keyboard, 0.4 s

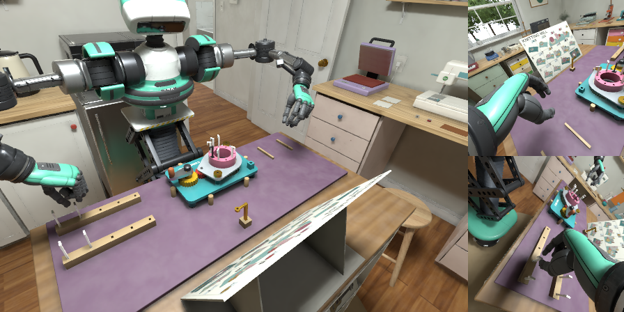R -386 456 438, -1 100 -1, 78 1 63, 3, tips 15 34 124, 16 60 126, 6 44 74, -10 40 66, -21 39 60. L 205 381 772, -37 88 -29, -21 23 95, 31, tips 15 -24 124, 23 -69 125, 6 -70 125, -10 -40 66, -22 -39 60. Base. Camera 558, 2 57 82, 100 -4 0

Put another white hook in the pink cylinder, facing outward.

R> a1 f11 q1
